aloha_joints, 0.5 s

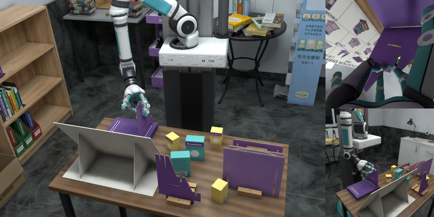R joints 59 43 138 95 54 109, 397 -164 146, 72 37 -59, -25 93 29, 30, tips 0 14 132, 110 -36 130, 15 23 150, -15 23 150, -110 -36 130. Torso joints 761. Base. Camera 1666 271 1035, -81 -21 -54, -20 98 -6
[1.025, 0.755, 2.407, 1.651, 0.947, 1.908, 0.19, 0.000, 0.014, 0.132, 0.110, -0.036, 0.130, 0.015, 0.023, 0.150, -0.015, 0.023, 0.150, -0.110, -0.036, 0.130, 0.761, 0.000, 0.000, 0.000]

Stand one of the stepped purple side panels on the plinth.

[1.025, 0.758, 2.405, 1.653, 0.947, 1.906, 0.31, 0.000, -0.015, 0.149, 0.111, -0.036, 0.129, 0.023, 0.033, 0.148, -0.023, 0.033, 0.148, -0.087, -0.028, 0.145, 0.761, 0.000, 0.000, 0.000]
